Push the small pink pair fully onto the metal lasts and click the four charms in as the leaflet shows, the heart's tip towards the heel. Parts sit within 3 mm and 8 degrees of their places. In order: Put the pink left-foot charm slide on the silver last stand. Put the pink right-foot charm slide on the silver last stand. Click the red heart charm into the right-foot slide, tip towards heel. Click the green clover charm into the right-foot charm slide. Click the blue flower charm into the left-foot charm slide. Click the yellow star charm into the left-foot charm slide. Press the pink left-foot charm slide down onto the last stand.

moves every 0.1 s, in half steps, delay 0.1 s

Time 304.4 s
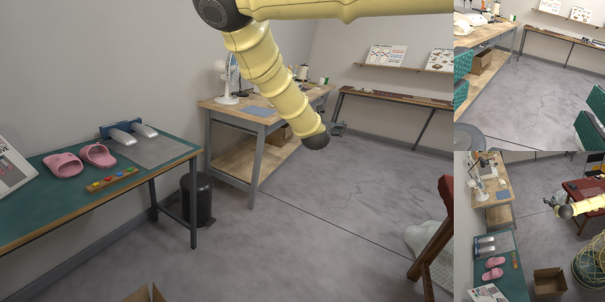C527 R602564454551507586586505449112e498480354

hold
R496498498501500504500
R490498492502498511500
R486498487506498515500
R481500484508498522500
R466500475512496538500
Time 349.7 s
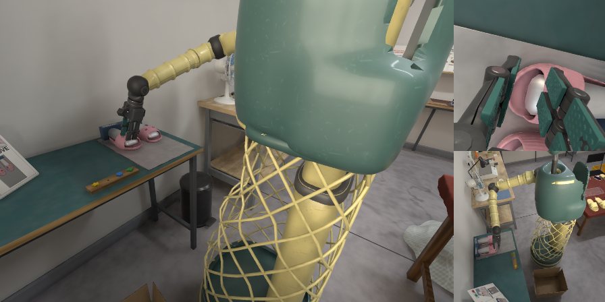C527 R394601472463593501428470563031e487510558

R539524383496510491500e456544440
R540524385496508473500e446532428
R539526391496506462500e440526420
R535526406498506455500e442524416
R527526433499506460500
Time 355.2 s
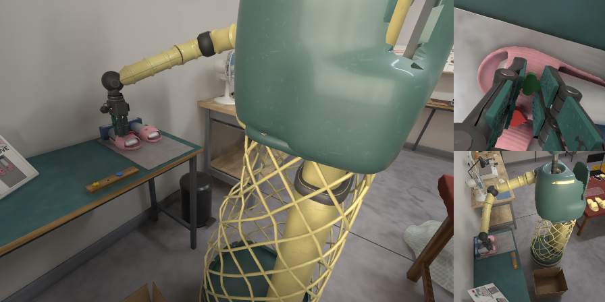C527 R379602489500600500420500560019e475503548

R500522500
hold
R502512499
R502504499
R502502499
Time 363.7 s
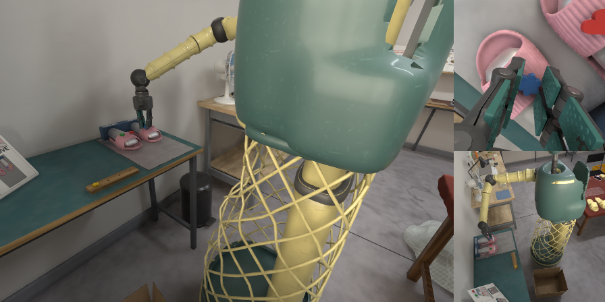C527 R398602515500600500400500509022e490486566

R500520500
R500522500
hold
R500512500
R499502498
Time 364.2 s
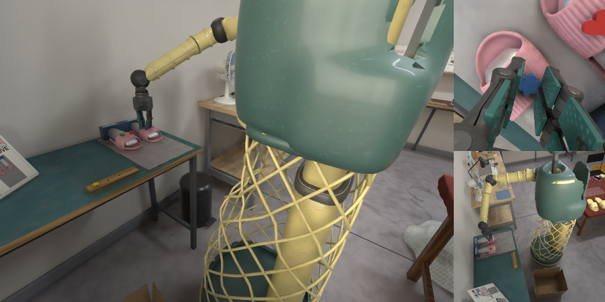C527 R398602515500600500400500509022e490486566

R499500498
hold
hold
R502500499500500500510
R502500499500500500509
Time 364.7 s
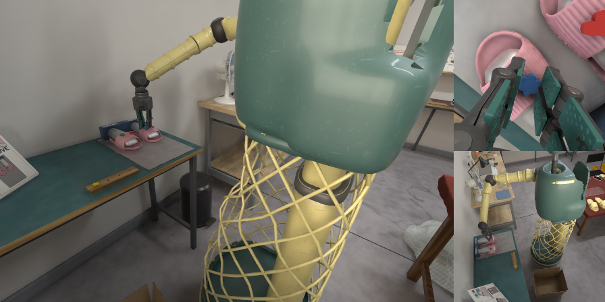C527 R398602515500600500400500509026e490486566

hold
hold
R499488496499500503500
R498466489501500509500
R493460461500498517500
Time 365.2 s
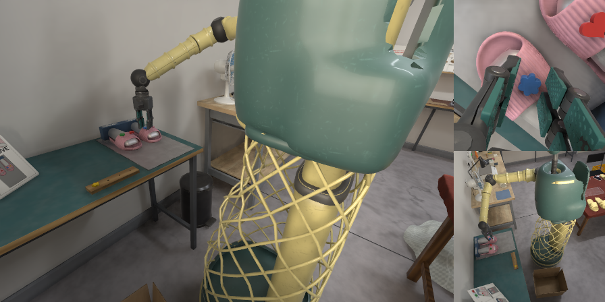C527 R398599514497600500400497509031e491483567

R490474419501496526500
R489494389502496530500e484506487
R485506377500498532500
R487514378499498530500
R488516380500496532500e467544467
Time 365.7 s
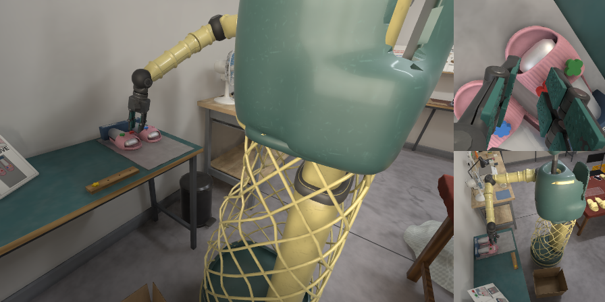C527 R395597487471596500404471506031e485485562

R489518379500494524500e461550457
R488518377500494514500e448542441
R488516377502494506500e438534428
R489518379502494499500e439534423
R490516380502496489500e434524412
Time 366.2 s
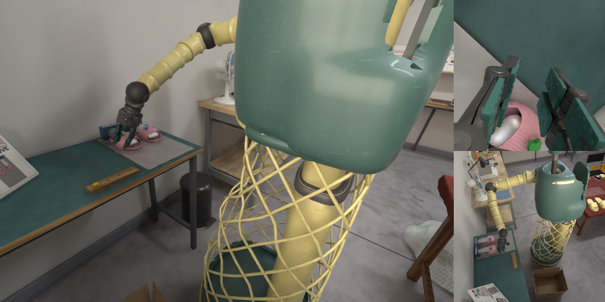C527 R391602454461592499408461501031e471495546

R492518379502496479500e430518398
R491518378503496473500e433516393
R490516380502496472500e441520390
R493518381501496473500e450526389
R493520391499498474500e459536387
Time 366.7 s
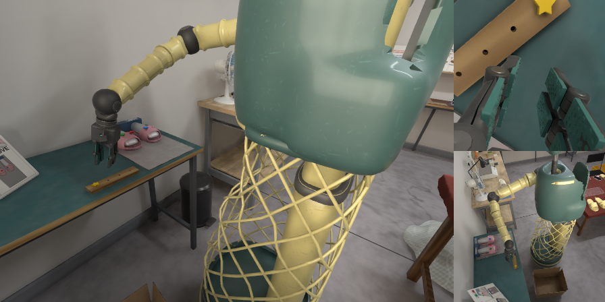C527 R389607422483599500401483497031e454501517

R494520410500498476500e471538401
R496522442500498478500
R501516470500498486500
R500506490500500493500
hold
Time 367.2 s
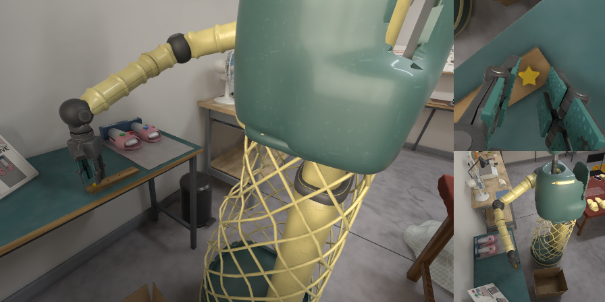C527 R388612407500600500400500496031e450508500

hold
hold
R501512502
R501522502
R500524500
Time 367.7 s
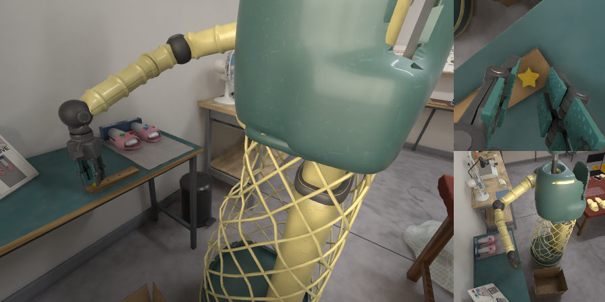C527 R388614408500600500400500496031e450510499

R500518500
R500510500
hold
R500500500
R500500500500500500496
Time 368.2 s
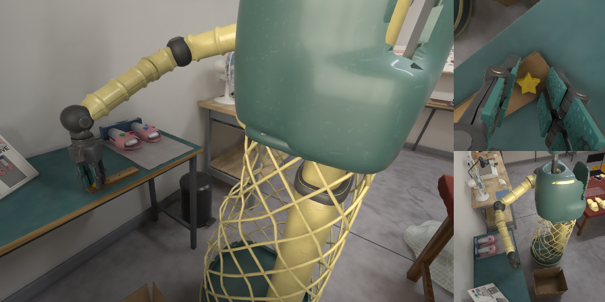C527 R388616408500600500400500496031e450511499

R500502500
R500502500500500500473
hold
hold
hold
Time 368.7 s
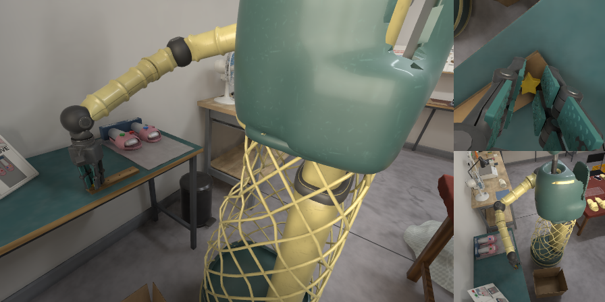C527 R388617408500600500400500496020e450511498

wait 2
R502476506501502504500
R504454519501504512500
R508450558499508520500
R511460594500510524500
R515472616498512526500e544466620
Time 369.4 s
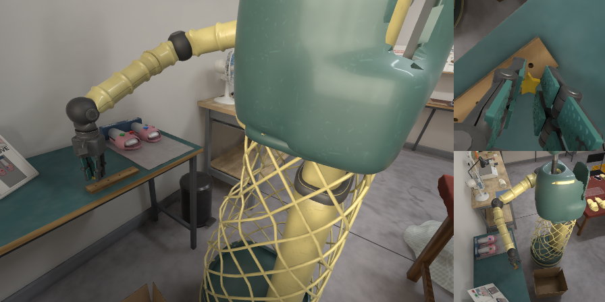C527 R389608416489599501401489500020e453501513

R515480621497514527500
R515486621495516528500
R517486620495518528500
R517488620495520521500e575498606
R517486620493522515500
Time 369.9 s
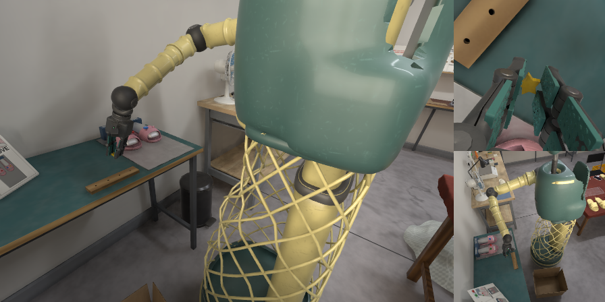C527 R394603448464593501408465515020e470497544

R518488621491524508500
R518488621489524502500e579488584
R518488621491522494500e574484573
R518488621492522488500e566476561
R517488620492522481500e556468549
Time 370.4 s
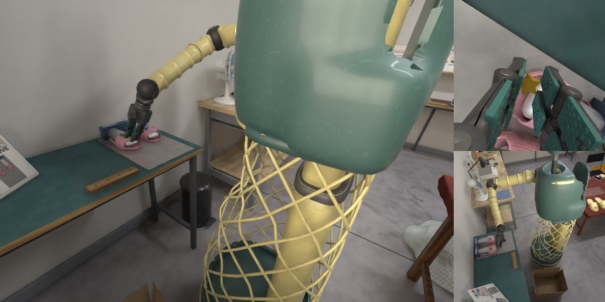C527 R399599481462593501414465537020e491493566

R520488620493520473500e546468539
R520486620497516471500e543470534
R518488618498514472500
R519492616497512475500
R518498604497510475500
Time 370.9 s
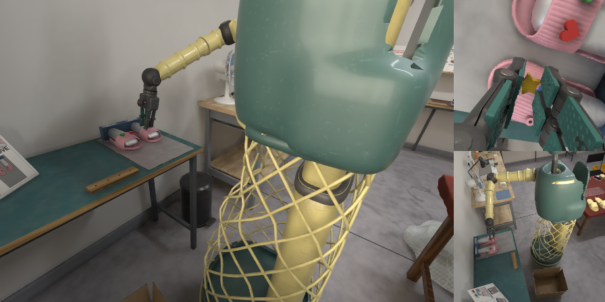C527 R404596514484599500416486553020e503486575

R512508574499510477500
R506512544501508480500
R502510518501504487500
hold
R502500499502500499500
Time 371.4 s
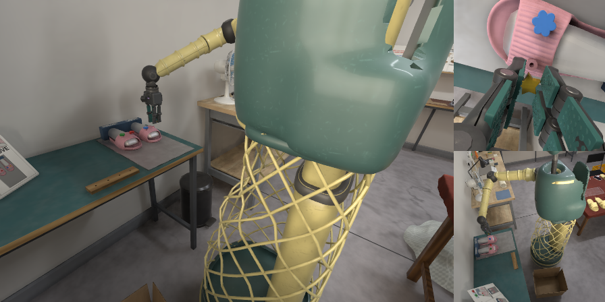C527 R407598528500600499419501558020e503486575

R500500500
R498502497
R492504488
R489508484
R490510485
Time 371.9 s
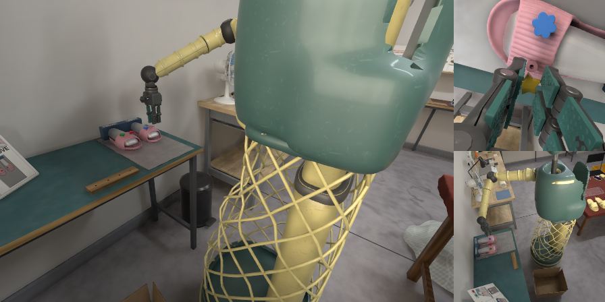C527 R406599527500600500419500558020e501486574

R495510489500498500500
R498510494
R499510498
R500510500
R500510500
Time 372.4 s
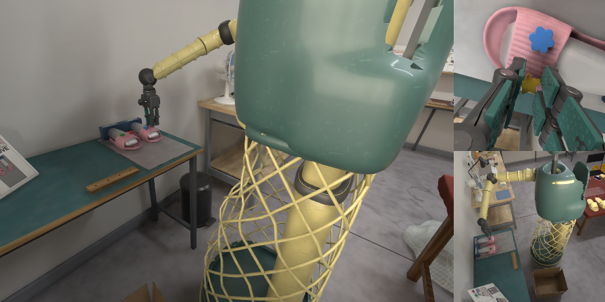C527 R405602525500600500418500558020e499488572

R500514500
R500520500
R500522500
Re506518501
R500512500
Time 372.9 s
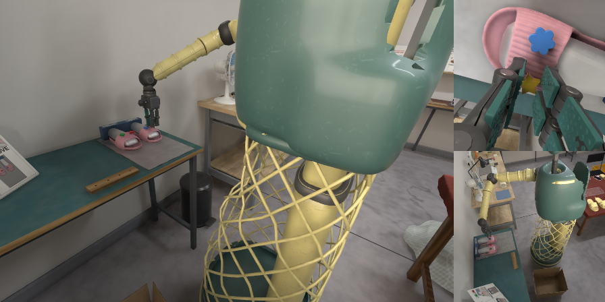C527 R405602525500600500418500558020e499489572

R502502499
R502500499
hold
hold
R502500499500500500511
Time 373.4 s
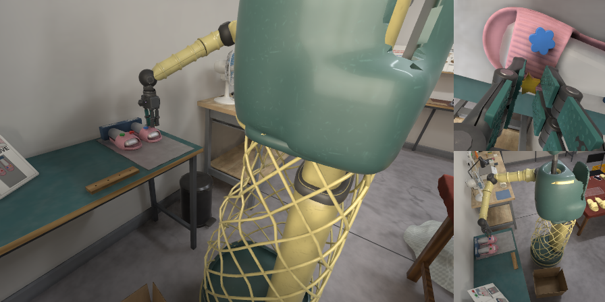C527 R405602525500600500418500558020e500489573

hold
hold
hold
R499488498501500502500
R501466497502500503500
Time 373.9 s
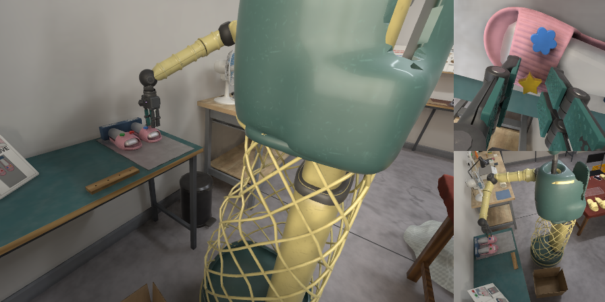C527 R405602525500600500418500558031e500488573

R510444493502500511521
R526430482508500522500
R546426468510500529540
R560426454510500532528
R564434451509500530529e564476533
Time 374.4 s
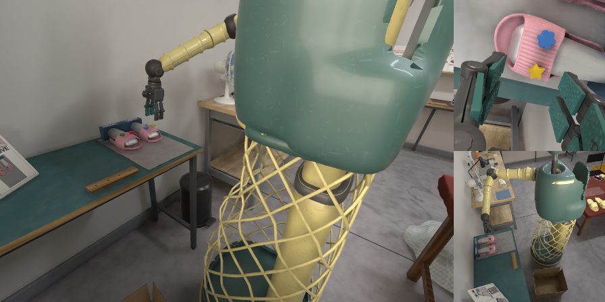C527 R412586520482598506420482557077e512476580

R561446455508500526500
R548462464505500521524
R527480479504500512500
R509494492502500506500
hold
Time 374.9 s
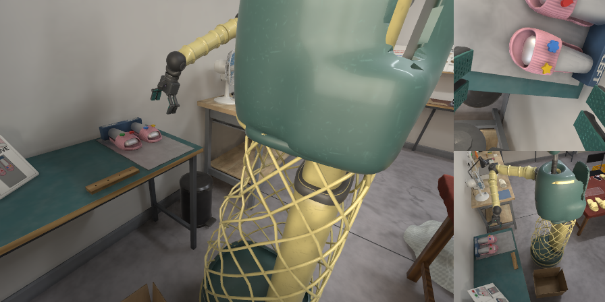C527 R424575511463592512425463556112e521474584

hold
hold
hold
hold
hold
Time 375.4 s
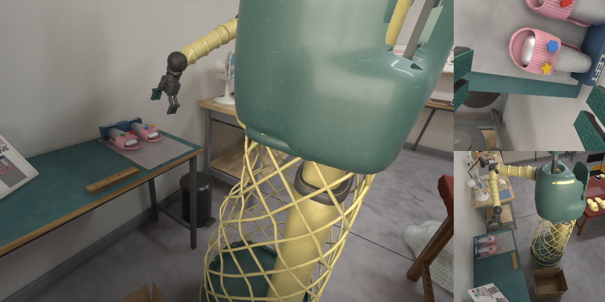C527 R424575511463592512426463556112e521474584

hold
hold
hold
hold
hold
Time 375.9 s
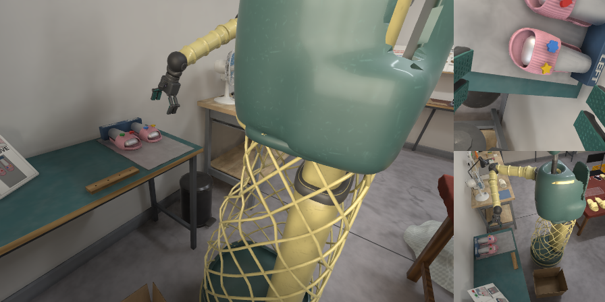C527 R424575511463592512426463556112e521474584

done
